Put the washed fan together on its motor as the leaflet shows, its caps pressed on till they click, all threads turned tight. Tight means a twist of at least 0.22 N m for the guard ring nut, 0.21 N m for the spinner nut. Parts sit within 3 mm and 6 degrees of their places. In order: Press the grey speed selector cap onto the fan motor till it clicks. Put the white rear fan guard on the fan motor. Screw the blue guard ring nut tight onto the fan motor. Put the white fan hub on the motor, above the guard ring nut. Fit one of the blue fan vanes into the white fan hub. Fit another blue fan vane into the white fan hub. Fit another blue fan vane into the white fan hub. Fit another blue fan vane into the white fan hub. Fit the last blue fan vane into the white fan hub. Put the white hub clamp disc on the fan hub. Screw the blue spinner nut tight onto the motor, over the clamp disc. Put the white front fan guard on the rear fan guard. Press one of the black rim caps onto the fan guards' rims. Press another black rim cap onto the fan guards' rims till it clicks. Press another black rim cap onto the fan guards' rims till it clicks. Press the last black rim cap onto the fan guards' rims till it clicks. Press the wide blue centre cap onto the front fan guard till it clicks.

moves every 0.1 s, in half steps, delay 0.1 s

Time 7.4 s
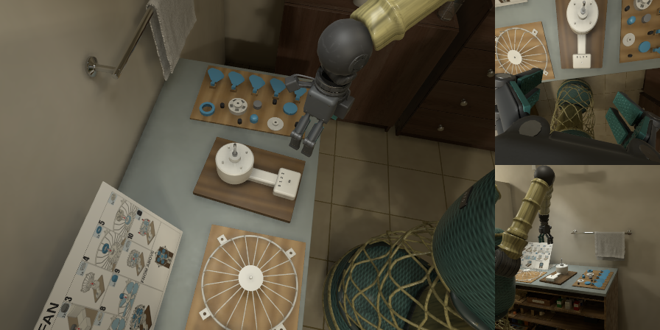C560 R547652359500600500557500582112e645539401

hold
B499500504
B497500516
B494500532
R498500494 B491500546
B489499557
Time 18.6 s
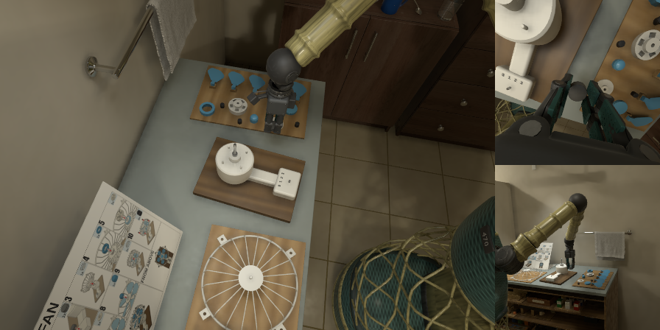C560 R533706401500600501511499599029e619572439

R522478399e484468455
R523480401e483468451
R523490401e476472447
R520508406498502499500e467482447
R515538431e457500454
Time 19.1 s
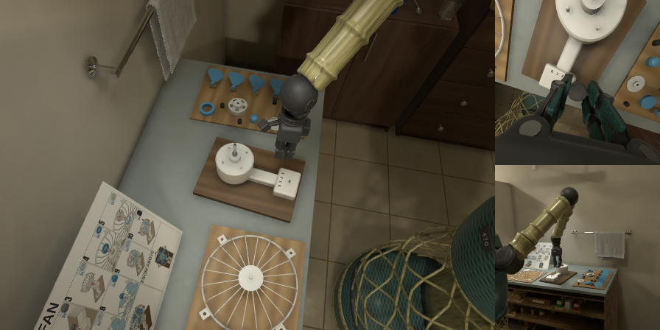C560 R539702374500600501511499599029e613564424

R509562460e454516466
R503560482500500500500e461522480
R501544496
R500520500
R502506499
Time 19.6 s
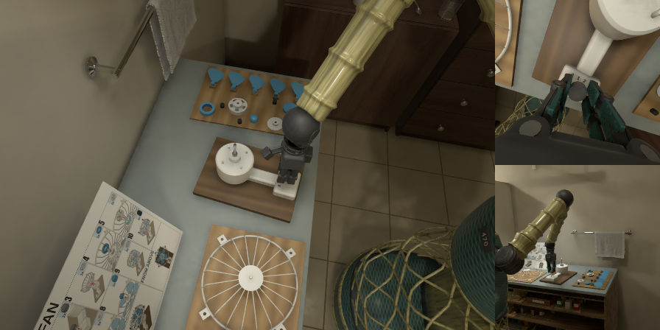C560 R541715366501600500512500599029e604568418

hold
hold
hold
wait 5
R502500499
R506502500
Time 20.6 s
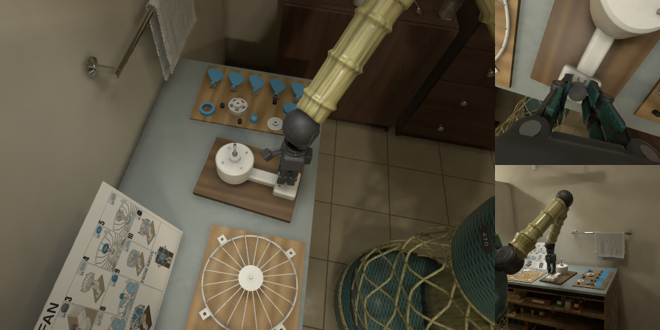C560 R541715366500600500512500599029e604568418

R510502499
R510502499
R510502499498500501500
R510506499
R508508500
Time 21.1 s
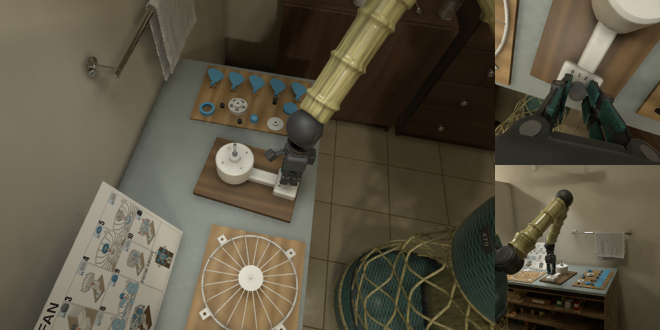C560 R544716366500600499512501599029e604568418

R506510498
R504510499
R502510499
R500510500
R500512500
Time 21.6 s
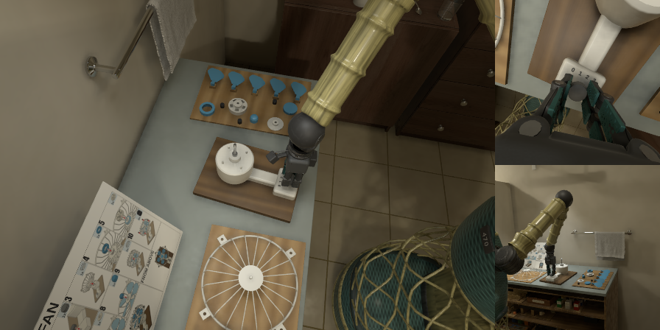C560 R544719366500600499512501599029e603568417

R500510500
R500506500
hold
hold
hold
R500504500
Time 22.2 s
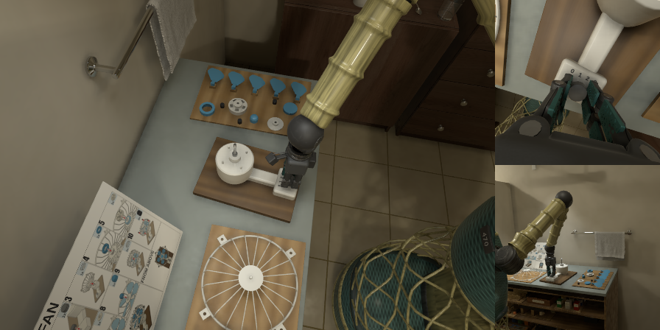C560 R544720366500600499512501599029e602569417

R500510500e494506500
R500510500e494506500
R500514500e493508498
Re493506498
R500512500
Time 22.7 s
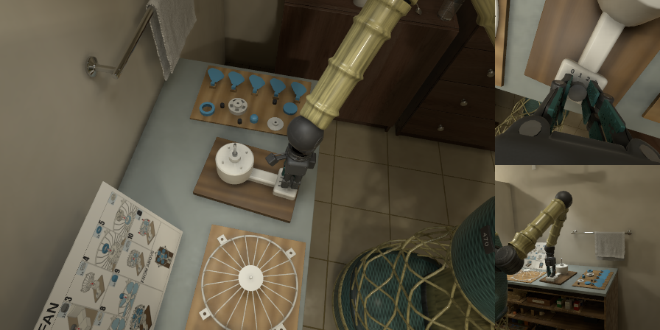C560 R544721366500600500512500599029e601569416

R500508500
R500506500
R500504500
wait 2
R500500500500500500500
hold
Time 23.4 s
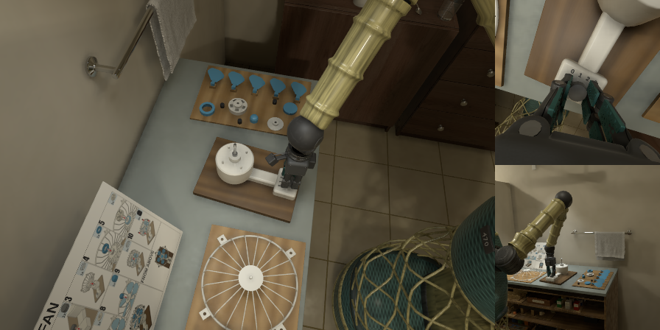C560 R544721366500600500512500599029e601569416

hold
hold
R500500500500500500511
hold
hold
hold
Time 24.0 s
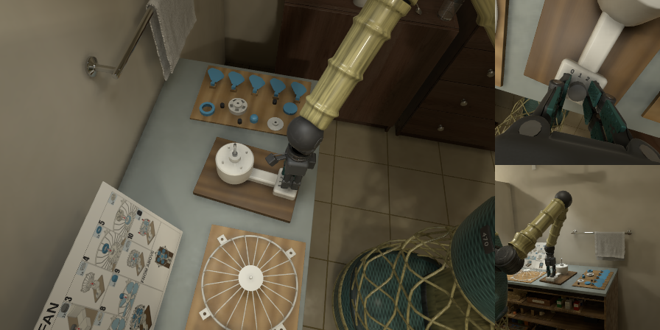C560 R544721366500600500512500599040e601569416

R499492498
R501476496498498501500
R500456487498492501500
R497438470500478500500e526482509
R492436444500462500472e513490502
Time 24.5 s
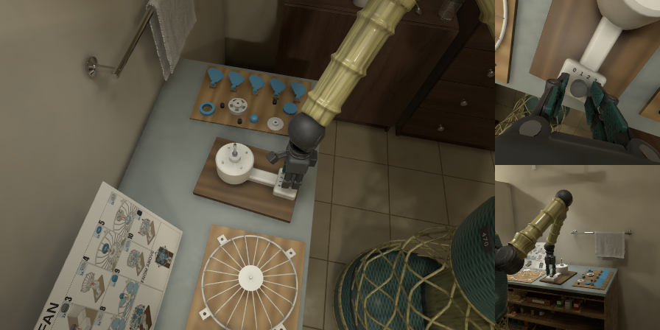C560 R544714364500600499508501600040e606566417

R488456418502444499500e486504489
R485478400502430499500e463518475
R485494394500424500500e451528469
R486498391498424501500e448530466
R487498393498426501500e447532462
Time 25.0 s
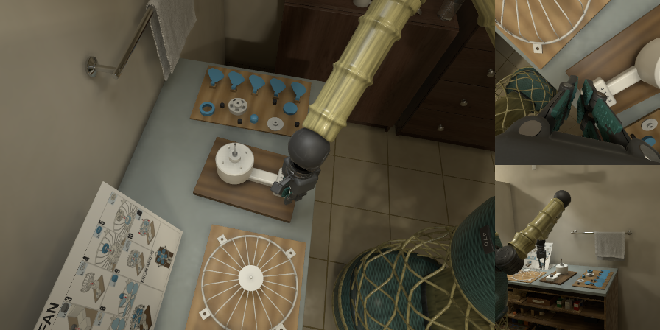C560 R541706340500600500450500587012e597570410

R487498393500426500500e447536457
R484498392500424500500e449538455
R486498391498424501500e450538450
R487496393498424501500e452538450
R487498395500424500500e450540446
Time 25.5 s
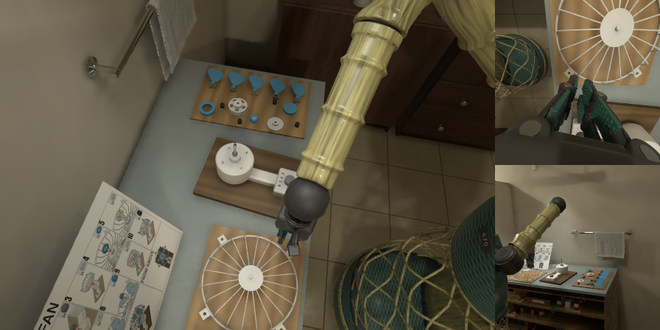C560 R537705311501600500406500533012e582580397

R485498394500426500500e452540439
R484498392498426501500e456542438
R487498393498424501500e458544437
R487498395498424501500e461544434
R487498393498424501500e464544429
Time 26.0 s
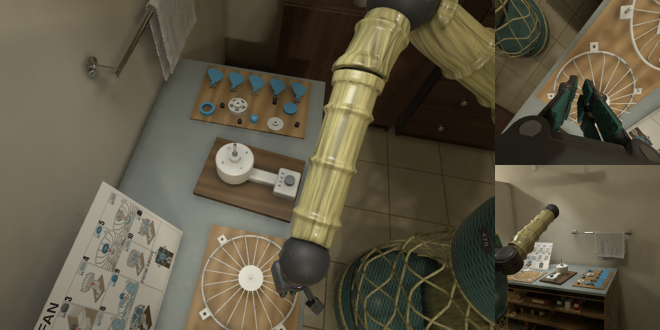C560 R533704282501600501407501463012e570592379

R487498393499424502500e466548429
R487496393499424502500e469548426
R487498393500426500500e474548422
R485498394500426500500e479546416
R485502394498424501500e482550418
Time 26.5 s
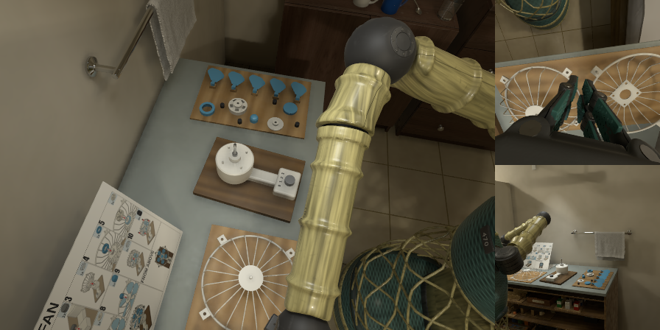C560 R529703252501600501455501411012e563605357

R486512398499426502500e485552417
R489532409499436502500e488556420
R493558435498454501500e490556438
R495570464498472501500e490552461
R496560487499488502500e492540481
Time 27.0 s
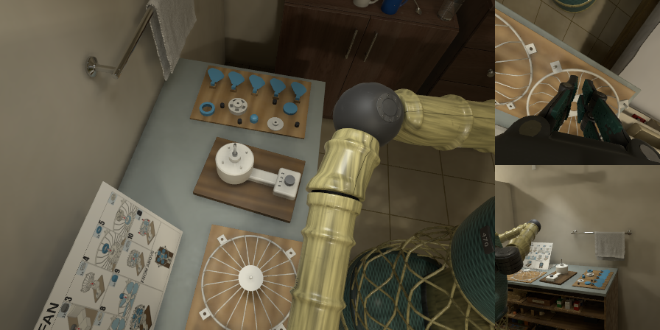C560 R527712229501600500510500400012e559620339

R499542498
R501520502
hold
R499498502500500500500
hold
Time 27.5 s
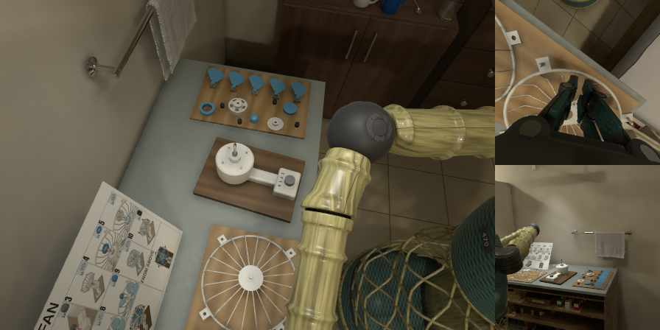C560 R526720228500600500513500401012e559623338

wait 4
R501500502
hold
hold
hold
R499516502
